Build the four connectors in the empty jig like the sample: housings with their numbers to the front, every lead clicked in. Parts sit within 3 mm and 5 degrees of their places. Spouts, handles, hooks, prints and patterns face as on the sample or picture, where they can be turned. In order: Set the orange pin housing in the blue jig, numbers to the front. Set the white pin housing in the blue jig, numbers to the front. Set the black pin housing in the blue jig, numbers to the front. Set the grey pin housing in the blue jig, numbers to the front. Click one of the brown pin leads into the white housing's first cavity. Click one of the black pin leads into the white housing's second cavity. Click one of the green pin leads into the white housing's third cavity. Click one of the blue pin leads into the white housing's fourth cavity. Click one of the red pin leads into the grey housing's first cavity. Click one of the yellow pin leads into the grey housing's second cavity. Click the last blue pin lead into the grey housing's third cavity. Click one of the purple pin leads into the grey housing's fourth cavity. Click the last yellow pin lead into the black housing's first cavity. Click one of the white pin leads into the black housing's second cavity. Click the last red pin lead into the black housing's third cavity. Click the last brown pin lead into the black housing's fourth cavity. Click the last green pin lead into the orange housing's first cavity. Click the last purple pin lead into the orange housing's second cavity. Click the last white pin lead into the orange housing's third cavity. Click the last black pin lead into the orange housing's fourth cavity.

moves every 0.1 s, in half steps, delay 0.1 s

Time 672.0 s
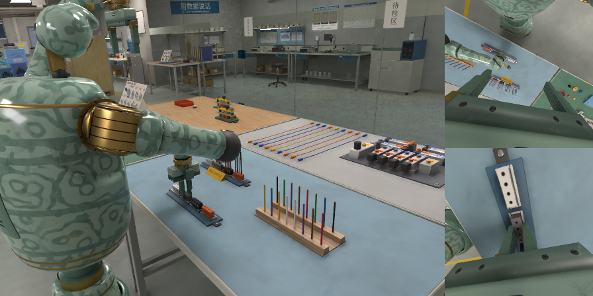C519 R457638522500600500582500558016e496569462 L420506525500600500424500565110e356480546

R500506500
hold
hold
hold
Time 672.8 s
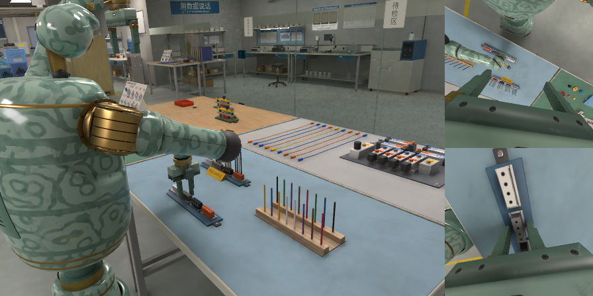C519 R457636522500600501583499556034e496568462 L420506525500600500424500565110e356480546

R539434483498552501500
R563446474500568500500
R582464467500578500492
R591474463500580500500
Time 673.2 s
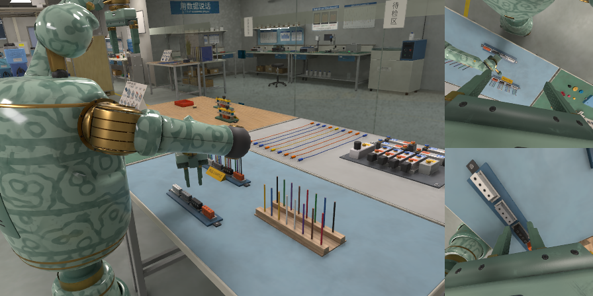C519 R468624518500600501599500517031e503564456 L420506525500600500424500565110e356479546

R591476463498578501500
R589476463498578501500
R593476462499580498500
R593476462499578498500
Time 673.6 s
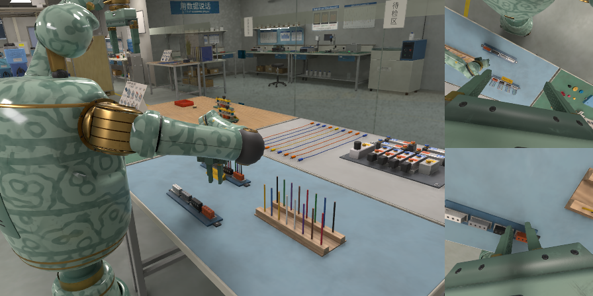C519 R489618510500600500590500456026e510562442 L420506525500600500424500565110e356480546

R591476463500578500500
R589476463500578500500e510498454
R591476463499578498500e509498456
R592476465499578498500
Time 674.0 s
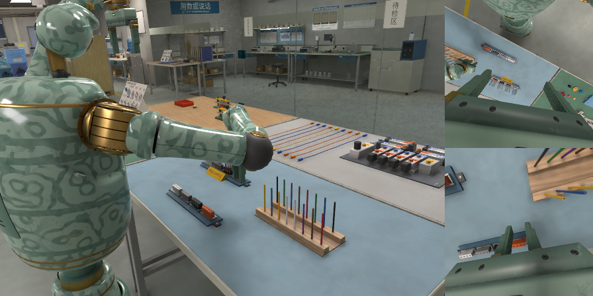C519 R509613501500600500548500413026e514561429 L420506525500600500424500565110e356479546

R592476465499578498500
R591474463499578498500
R591474463499578498500
R591476463499576498500
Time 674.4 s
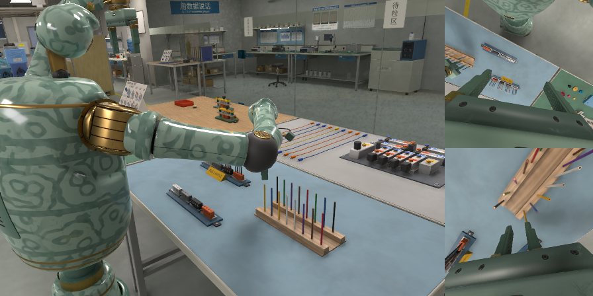C519 R530607493500600500489500401026e515559422 L420506525500600500424500565110e356480546

R589476463500576500500e506476490
R588482466501578498500
R576494469501572498500e503486503
R550516478499556498500e500498506
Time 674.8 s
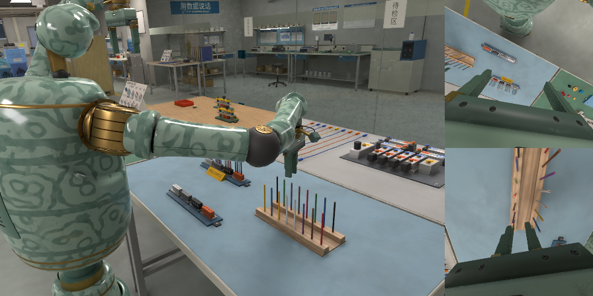C519 R549603485500600500435500424026e516555420 L420506525500600500424500565110e356480546

R526534489499538498500
R510530497499520498500
R502516499
R498506501
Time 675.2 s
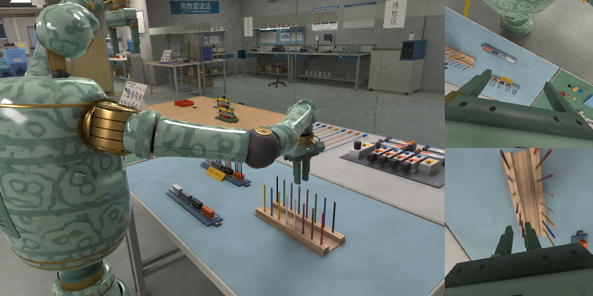C519 R555609483500600500418500443026e516556421 L420506525500600500424500565110e356479546

hold
hold
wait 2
R498518499
R496534499
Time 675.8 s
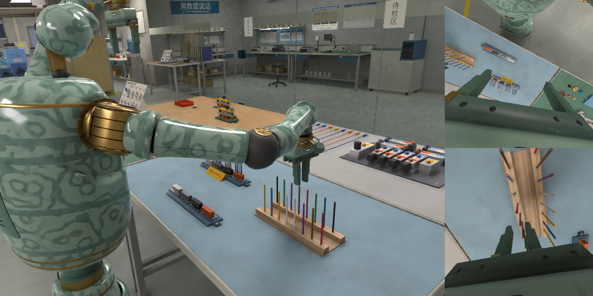C519 R555609483500600500418500442026e516557421 L420506525500600500424500565110e356479546

R496538499
R498534501
R498518501
R498506499
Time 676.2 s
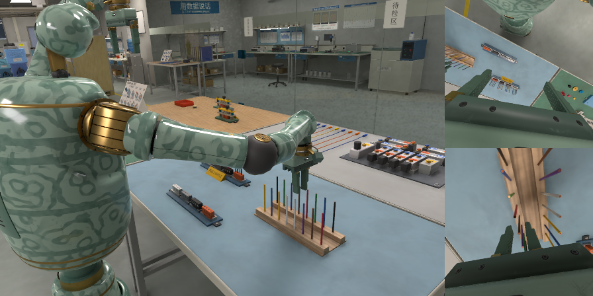C519 R554617483500600500418500442026e515561422 L420506525500600500424500565110e356479546

hold
hold
R500498500500500500474
hold
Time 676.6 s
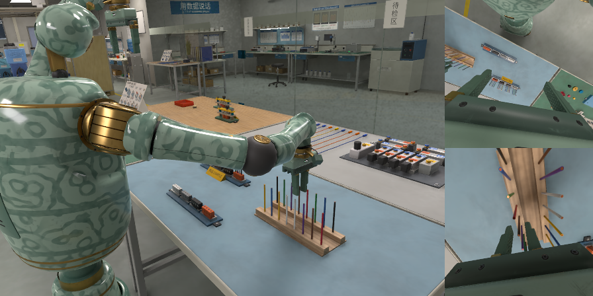C519 R554618483500600500418500442026e515561422 L420506525500600500424500565110e356479546

hold
hold
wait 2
R499480498
R499456498
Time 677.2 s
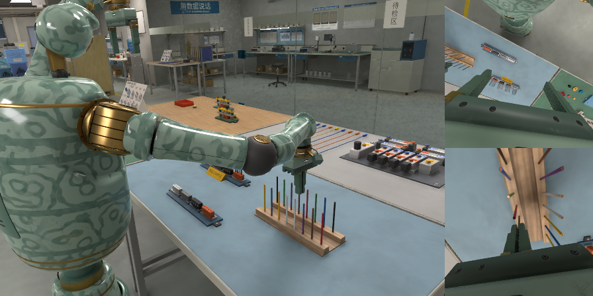C519 R554618483500600500418500442004e515561422 L420506525500600500424500565110e356479546

R500432500
R498414501
R498402501
R494398502
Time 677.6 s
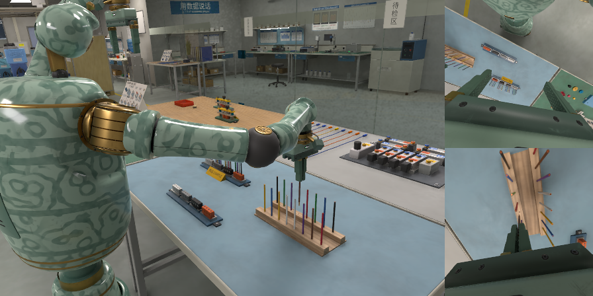C519 R554604483501600500418500442004e516554421 L420506525500600500424500565110e356479546

R477404513
R454416523e504452505
R431448535e500472508
R415478544501500502500e498496515
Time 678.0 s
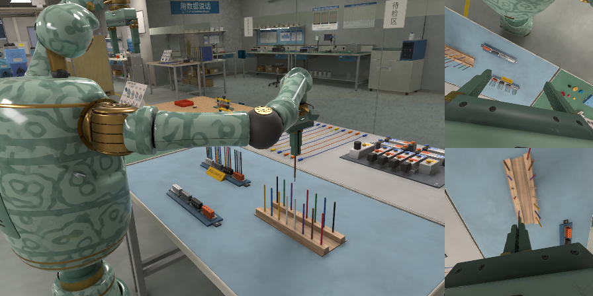C519 R549583486501600500418501442004e518543421 L420506525500600500424500565110e356480546

R407502548
R404514549e497512526
R404518549e496508532
R405516549
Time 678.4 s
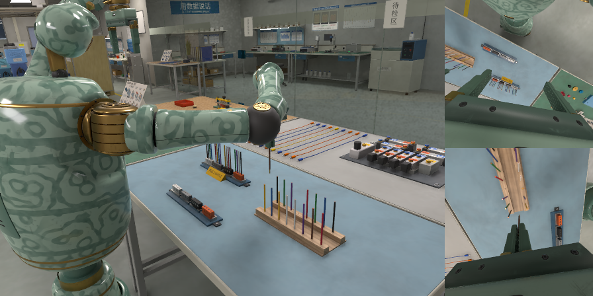C519 R532582495501600500418500442004e517543426 L420506525500600500424500565110e356479546

R405516549502500501500
R405518549
R405518547
R405516547e481508559
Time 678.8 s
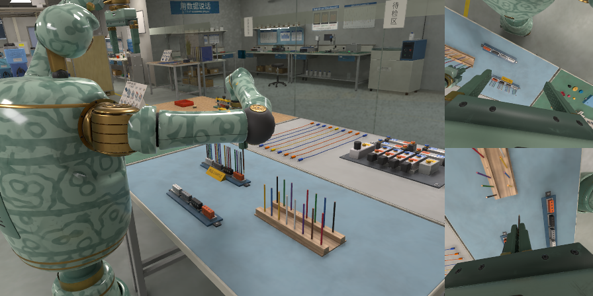C519 R509586507501600500418500442004e515547436 L420506525500600500424500565110e356480546

R407516548e477506560
R405516549
R405516547e468510565
R407516548e464504566
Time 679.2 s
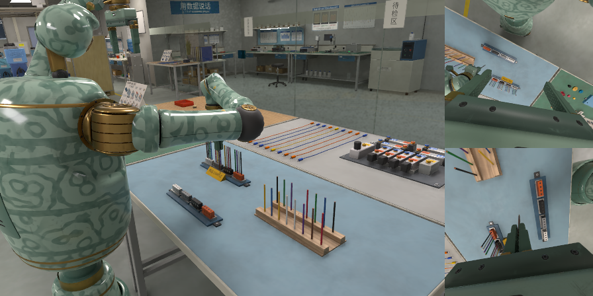C519 R487590518501600499418500442004e510549450 L420506525500600500424500565110e356479546

R409516548502500501500e458506565
R405516549e451512565
R405516547e445516565
R407516546
